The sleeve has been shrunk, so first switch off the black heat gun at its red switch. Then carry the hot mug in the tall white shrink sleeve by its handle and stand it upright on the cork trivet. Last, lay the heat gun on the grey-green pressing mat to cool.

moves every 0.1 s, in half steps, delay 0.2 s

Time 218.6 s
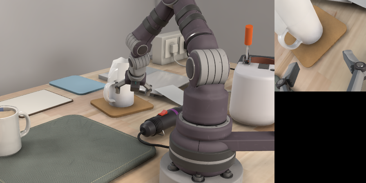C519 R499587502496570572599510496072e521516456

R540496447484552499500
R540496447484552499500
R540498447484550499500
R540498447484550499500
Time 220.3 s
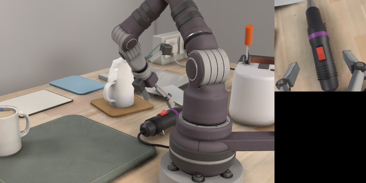C519 R515586481539582542573500432072e518513451

R515566515
R517570517
R517566517
R513552515
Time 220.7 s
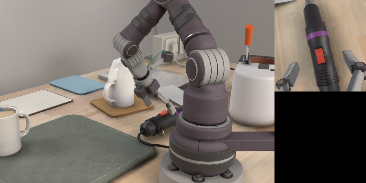C519 R516592483539582542573500432072e517517454

R511540511
hold
R504512502
hold
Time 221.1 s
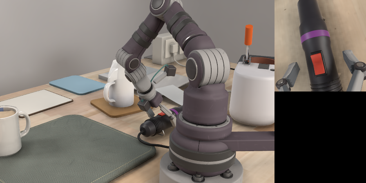C519 R518601486539582542573500432072e516523459

R500502500500498500460
R500502500500498500460
R500500500500500500460
hold
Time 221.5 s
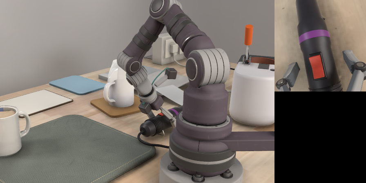C519 R519603486539582542573500432072e516524459

R500500500500500500460
R500500500500500500460
R500500500500500500460
R500500500500500500490
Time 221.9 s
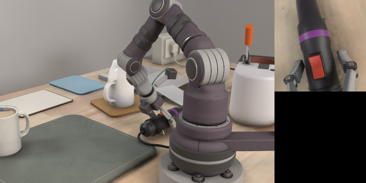C519 R519603486539582542573500432052e516525459

R500498500500500500490
R500492500500500500490
R500480500
R500464500
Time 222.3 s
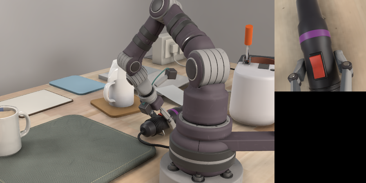C519 R519603486539582542573500432046e516524459

R500452500
R500450500e517466483
R500458500
R500472500
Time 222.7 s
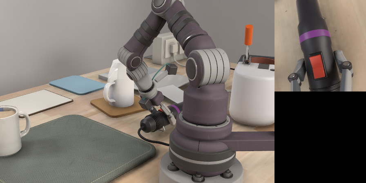C519 R519598486539582542573500432046e518520457

R500484500
hold
hold
hold
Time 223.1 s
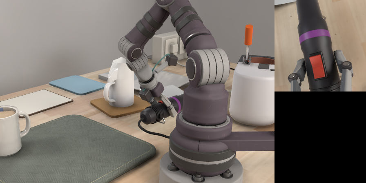C519 R519593486539582542573500432046e519517456

hold
R491498493500494500500
R479498486500488500500
R460498473500478500500
R443498461500468500500
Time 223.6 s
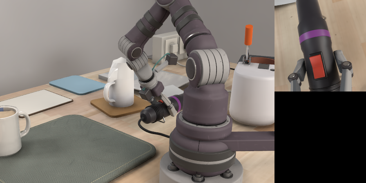C519 R519593486539582542574500432046e519517456

R430498450500458500500
R422498446500454500500
R416500441500452500500
R414498441500450500500
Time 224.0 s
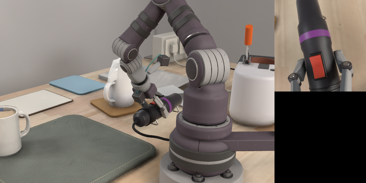C519 R510593480531582549584500446046e514517453

R414498441500450500500
R414498441500450500500
R416498441500450500500
R415498439500450500500
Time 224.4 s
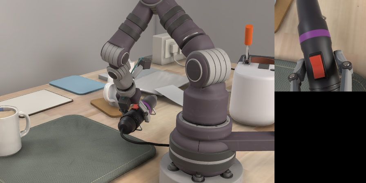C519 R497593471517582555596500470046e507517448

R417498439500450500500
R415498439500450500500
R415498439500450500500
R416500441500452500500
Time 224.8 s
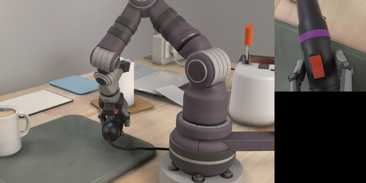C519 R484593462502582558600500497046e502518442

R428508448500458500500
R441518459500466500500
R460530473500476500500
R477534484
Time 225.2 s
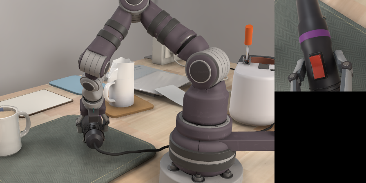C519 R471593453488582556598500522046e497521438

R491530491
R496520496
hold
R500504500
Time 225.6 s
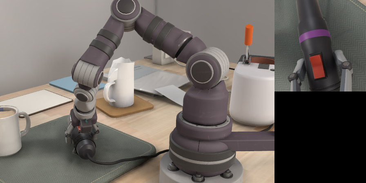C519 R468598450483582555596500529046e494525437

hold
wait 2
R500502500500500500526
hold
hold
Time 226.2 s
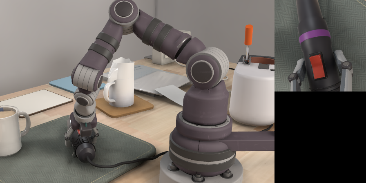C519 R468599450483582555596500530046e494525437

hold
hold
hold
hold
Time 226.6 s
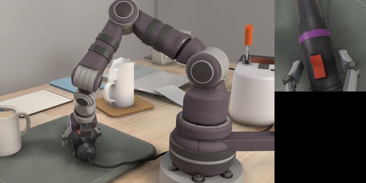C519 R467599450483582555596500530063e494525437

hold
R500494498
R502482496
R503462490
R505442486
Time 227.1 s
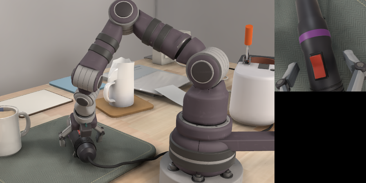C519 R468599450483582555596500529072e494525437

R506424480
R508408477
R508406475500500500515
R508414477
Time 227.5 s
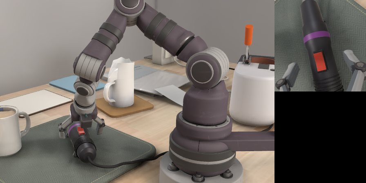C519 R468592448483582555596500530072e497520435

R505438482
R503462490
hold
hold
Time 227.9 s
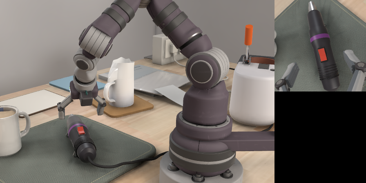C519 R469578444483582555595501530079e504510432

hold
R500500500
hold
hold
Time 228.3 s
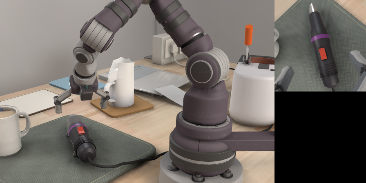C519 R469576444483582555596500530087e505510432

hold
hold
hold
hold
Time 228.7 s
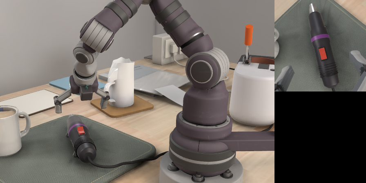C519 R469577444483582555596500530087e505510432

hold
hold
hold
hold
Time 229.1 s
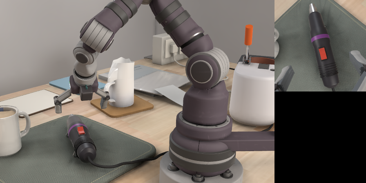C519 R469577444483582555596500530087e505510432

done
